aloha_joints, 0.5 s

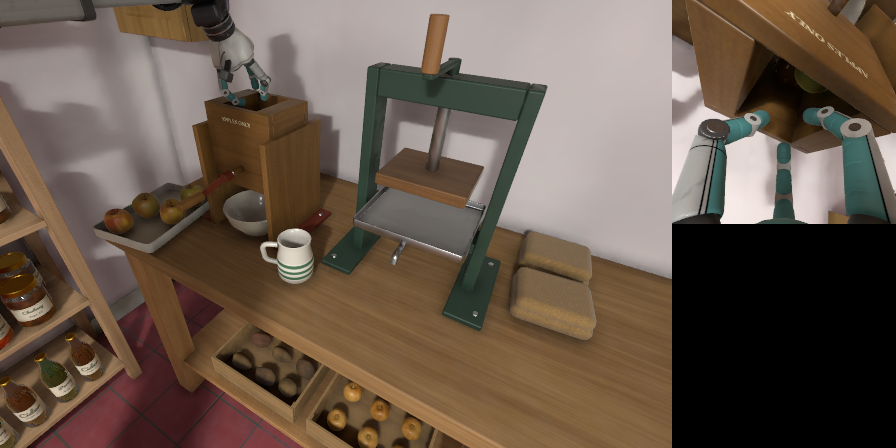R joints -74 178 177 -11 -63 -68, 345 859 346, 29 39 -87, -81 58 -1, 45, tips 0 -28 147, 29 17 147, -27 15 147. Torso joints 881. Camera 433 8 562, 12 81 -57, 99 -12 3
[-1.286, 0.178, 0.177, -0.193, -1.095, -1.189, 0.32, 0.000, -0.028, 0.147, 0.029, 0.017, 0.147, -0.027, 0.015, 0.147, 0.881]

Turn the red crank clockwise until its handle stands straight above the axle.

[-1.364, 0.138, 0.137, -0.456, -0.865, -1.163, 0.20, 0.000, -0.018, 0.147, 0.021, 0.012, 0.147, -0.020, 0.012, 0.147, 0.881]
